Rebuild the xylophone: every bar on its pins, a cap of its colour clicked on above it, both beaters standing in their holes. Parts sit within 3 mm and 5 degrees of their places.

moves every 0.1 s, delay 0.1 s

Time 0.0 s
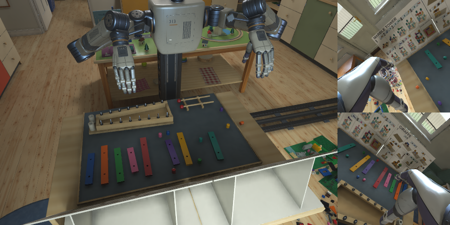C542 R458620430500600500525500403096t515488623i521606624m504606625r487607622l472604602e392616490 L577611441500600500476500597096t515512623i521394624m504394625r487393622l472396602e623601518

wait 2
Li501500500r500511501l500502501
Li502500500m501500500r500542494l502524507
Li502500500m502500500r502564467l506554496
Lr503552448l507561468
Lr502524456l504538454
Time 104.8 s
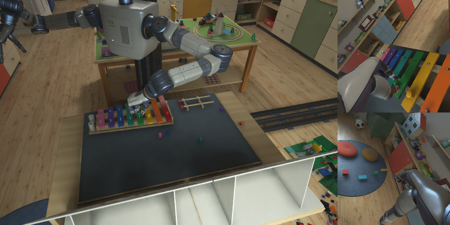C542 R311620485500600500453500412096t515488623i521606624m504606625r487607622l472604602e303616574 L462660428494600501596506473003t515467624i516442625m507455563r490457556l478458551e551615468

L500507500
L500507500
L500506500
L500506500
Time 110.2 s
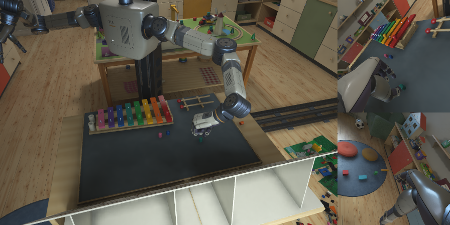C542 R311620485500600500453500412096t515488623i521606624m504606625r487607622l472604602e303616574 L529670406495600502596505473013t515473624i515433626m506456574r490460566l479461560e556611474

hold
hold
hold
L500503499499500499500
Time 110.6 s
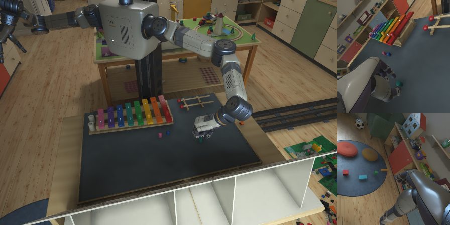C542 R311620485500600500453500412096t515488623i521606624m504606625r487607622l472604602e303616574 L530672406496600502596504472013t515473624i515433626m506456574r490460566l479461560e555612473

L499507499
L499510499
L499511500t500496500i501507499
L500509500
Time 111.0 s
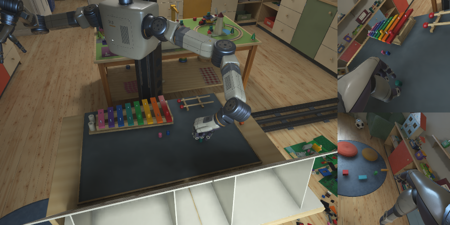C542 R311620485500600500453500412096t515488623i521606624m504606625r487607622l472604602e303616574 L529674406497600501596503472013t515473624i515433626m506456574r490460566l479461560e555612473

L500506500t500496500i501507500
Lt500496500i500504500
Li500504500
Lt500499499i500503499
L500499500t500492498i501509497m500500498r500500499l500500499
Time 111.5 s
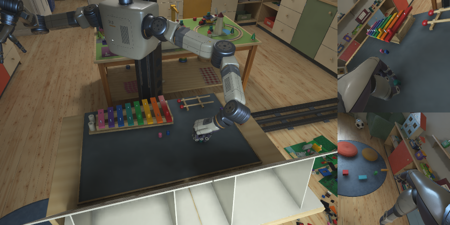C542 R311620485500600500453500412096t515488623i521606624m504606625r487607622l472604602e303616574 L529676406497600501596503472005t515468625i516440626m506456574r490460566l479461560e555613473

L499491500t501486495i502515494m500500497r500500497l501500497
L495481501t502483495i503516494m500500497
L481474505m500500497r500500497l501499497
L467473509t502484495m500500497r500500497l501499497
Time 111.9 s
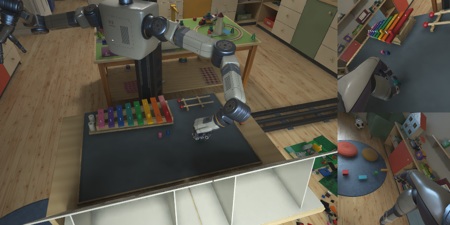C542 R311620485500600500453500412096t515488623i521606624m504606625r487607622l472604602e303616574 L529673406497600501596503472003t515467624i516442625m506456572r490460563l479461557e555612473

L454475512m500500497
L447478514m500500497r500500497l500500498
L443482515500500501500
L443485515m500500497r500499497l500500498
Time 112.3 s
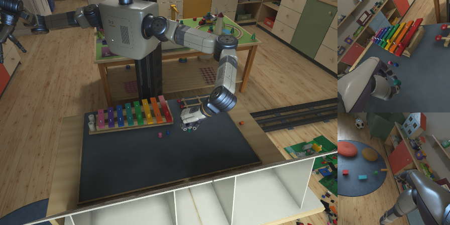C542 R311620485500600500453500412096t515488623i521606624m504606625r487607622l472604602e303616574 L513664410497600501596503472003t515467624i517442625m506456568r490460560l479460554e557608476

L443487515
L443489515m500500497l500499498
L442490515r499499498e492508488
L441491515500499502500e489510486
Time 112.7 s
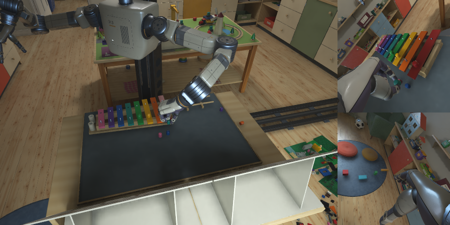C542 R311620485500600500453500412096t515488623i521606624m504606625r487607622l472604602e303616574 L492659416497600501596503472003t515467624i517442625m506456565r491459557l479460552e556609474

L441493515m500499498r499499499l500499499
L442496516
L442500515
L446504514
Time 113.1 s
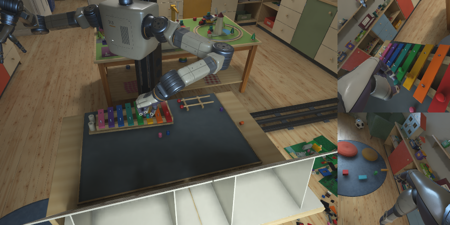C542 R311620485500600500453500412096t515488623i521606624m504606625r487607622l472604602e303616574 L469656422496600501596504473004t515467624i517442625m506455563r490458556l478458551e551614468

L457509511
L472512508
L487510504t503484495r500499500
hold
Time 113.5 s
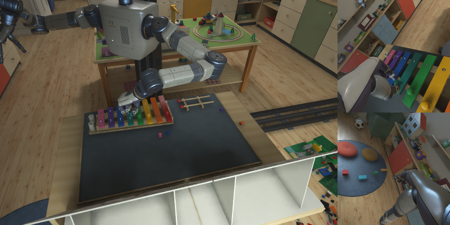C542 R311620485500600500453500412096t515488623i521606624m504606625r487607622l472604602e303616574 L452658426496600501596504473004t515467624i517442625m506455562r490458556l478458551e543621462

L500501500
hold
hold
L500500499500500499500
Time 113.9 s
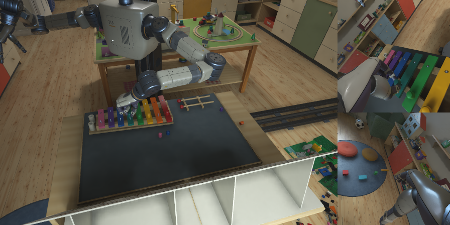C542 R311620485500600500453500412096t515488623i521606624m504606625r487607622l472604602e303616574 L451660427495600501596505473004t515467624i517442625m506455562r490457556l478458551e543622461

L500500499499500498500
L499500499499501496500
L499501499499501495500
L499502499499500496500
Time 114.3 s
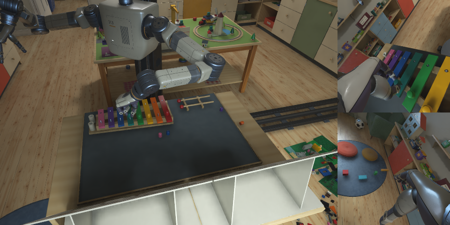C542 R311620485500600500453500412096t515488623i521606624m504606625r487607622l472604602e303616574 L451660427499600500596501472004t515467624i517442625m506455562r490457556l478458551e542622461

L500504500
L500505501
L500506500
L500506500
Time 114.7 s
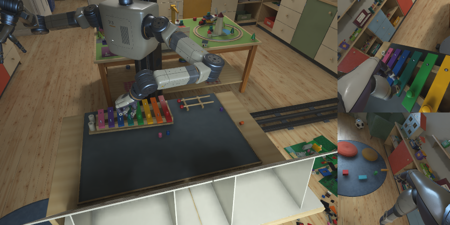C542 R311620485500600500453500412096t515488623i521606624m504606625r487607622l472604602e303616574 L451661426501600499596498473004t515467624i517442625m506455562r490457556l478458551e541622460

L500506500t504483495i502514495
L500505500
L500503500
hold
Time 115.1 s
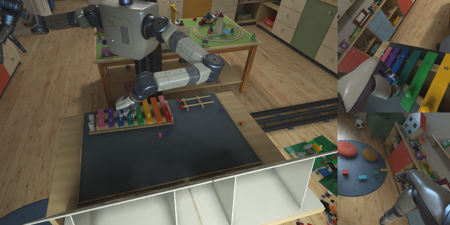C542 R311620485500600500453500412096t515488623i521606624m504606625r487607622l472604602e303616574 L451663426501600499596498473003t517467624i516442625m506455562r490457556l478458551e541623460

hold
Lt501492498i501508498
Lt499500500i500500501
Lt500502500i500498500
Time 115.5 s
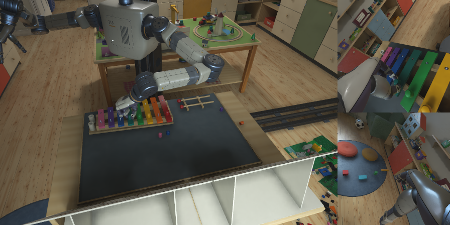C542 R311620485500600500453500412096t515488623i521606624m504606625r487607622l472604602e303616574 L451663426501600499596499473004t517467624i516442626m506455562r490457556l478458551e541623460

Lt500504500i500496500
Lt500506500i499493499m500500502r500501502l500501501
Li499493500m500501507r500502504l501503503
Lt499502500i499496500m500501505r500501503l501502505
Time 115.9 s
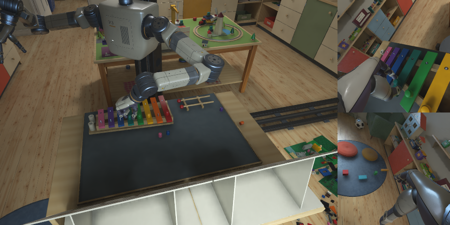C542 R311620485500600500453500412096t515488623i521606624m504606625r487607622l472604602e303616574 L451664426501600499596498473012t516472624i516436625m506455563r490458557l478459551e541623460

Lm500501507r500501506
L500498500m500500505l500500502
L500495500m500500505r500501505l500500502
L500491500r500500502
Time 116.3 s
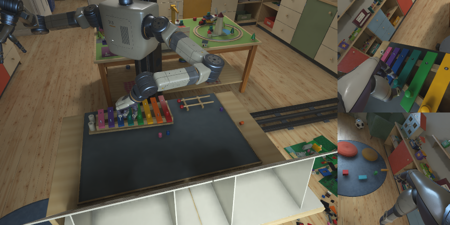C542 R311620485500600500453500412096t515488623i521606624m504606625r487607622l472604602e303616574 L451663426501600499596499473013t515473624i515433626m506456571r490459563l478461556e541623460

L500489500m500500502r500500502l500500502
L504490499500500501500
L510493497501500503500l501500502
L515496495502500505500
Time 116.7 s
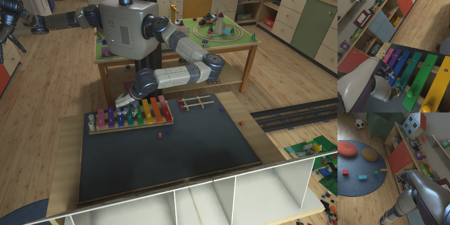C542 R311620485500600500453500412096t515488623i521606624m504606625r487607622l472604602e303616574 L452659426501600499596499473013t515473624i515433626m507456574r490460566l478461558e541622460

L516498495502500505500
L511502497501500504500l500500501
L506504498
L501507499
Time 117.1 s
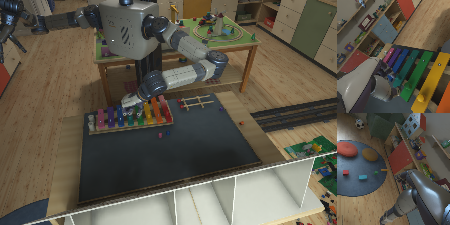C542 R311620485500600500453500412096t515488623i521606624m504606625r487607622l472604602e303616574 L457659425495600501596506473013t515473624i515433626m507456574r490460566l479461559e545620463

L501509499
L501512499
L501516499501501499500i499499500
L501517499
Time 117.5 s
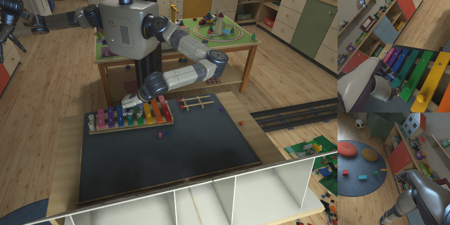C542 R311620486500600500453500412096t515488623i521606624m504606625r487607622l472604602e303616574 L456660425493600501596507473013t515473624i515434625m507456574r490460566l478461560e546620464

hold
L502516499
L503515499500500497500i500497502
hold
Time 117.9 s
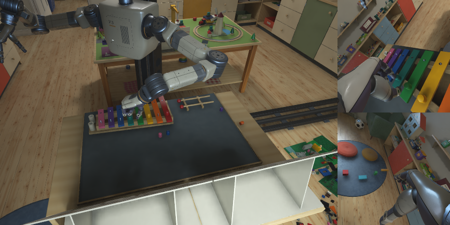C542 R311620486500600500453500412096t515488623i521606624m504606625r487607622l472604602e303616574 L456660425492600502596508472012t515473624i515435624m507456574r490460566l478461560e545621464

hold
L502512500i499497502
L501508500
L501504500
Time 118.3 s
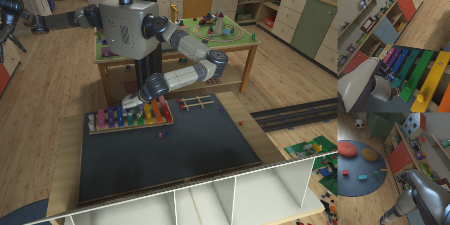C542 R311620486500600500453500412096t515488623i521606624m504606625r487607622l472604602e303616574 L456660425492600501596508472013t515473624i515434625m507456574r490460566l478461560e546621464

L502500500i500497501
L507494499500499498500i500497500
L515489497500497498500i500497500
L532491493500493499500i500500499
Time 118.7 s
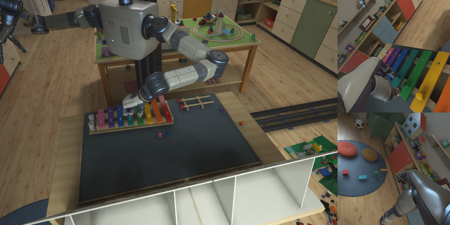C542 R311621485500600500453500412096t515488623i521606624m504606625r487607622l472604602e303617574 L458659424494600502596506473014t515473624i515432626m507456574r490460566l478461560e546620464

L547498490500490499500i500502499
L557508487500489499500
L557515487499489499500
L555524488500489499500
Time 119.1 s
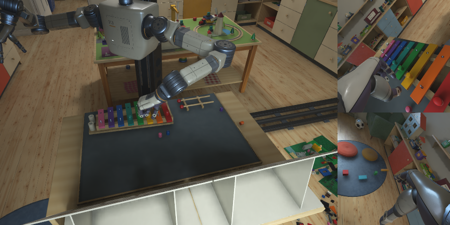C542 R311620485500600500453500412096t515488623i521606624m504606625r487607622l472604602e303616574 L476659420495600501599505485013t515473624i515433625m507456574r490460566l478461560e554612472

L550529489500490499500
L537530492500492499500
L522527495
L509518498
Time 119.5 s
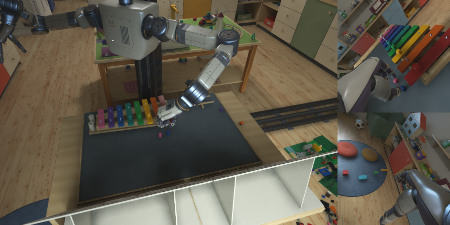C542 R311620485500600500453500412096t515488623i521606624m504606625r487607622l472604602e303616574 L493669417496600500600504497013t515473624i515433625m507456574r490460566l478461560e560604479

hold
L500501500
hold
hold
hold
